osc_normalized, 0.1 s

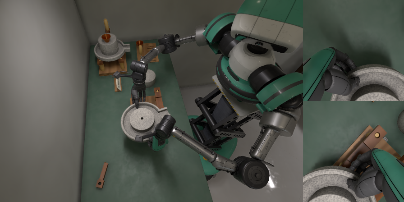R 544 -91 182, 16 71 -69, 0 -70 -72, 14, tips 16 39 122, 22 68 125, 4 67 125, -12 66 122, -27 64 110. L 543 91 182, 17 -71 -69, 0 -70 72, 14, tips 15 -41 123, 20 -70 125, 3 -69 125, -13 -68 121, -27 -65 109. Base. Camera 640 410 976, -19 -53 -83, -94 34 0

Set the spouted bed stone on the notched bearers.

[0.000, 0.000, 0.000, 0.000, 0.000, 0.000, 1.00, 0.000, 0.000, 0.000, 0.000, 0.000, 0.000, 0.000, 0.000, 0.000, 0.000, 0.000, 0.000, 0.000, 0.000, 0.000, 0.000, 0.000, 0.000, 0.000, 0.000, 0.000, 1.00, 0.000, 0.000, 0.000, 0.000, 0.000, 0.000, 0.000, 0.000, 0.000, 0.000, 0.000, 0.000, 0.000, 0.000, 0.000, -0.084, -0.042, -0.078]
